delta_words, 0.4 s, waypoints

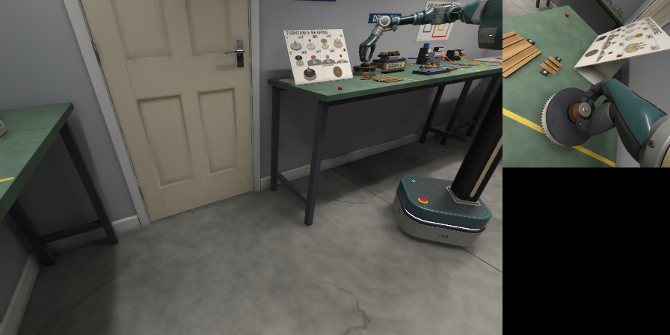R 742 158 1657, 1 100 1, -89 1 -46, 33, tips 15 23 124, 23 71 126, 6 71 126, -10 40 65, -21 39 59. Base. Camera 1100, -1 50 87, 100 2 0

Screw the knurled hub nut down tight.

R left 1 near 1 cw 4 close 21t501510498i500494499m500495499r500500500l500500499 B500500500
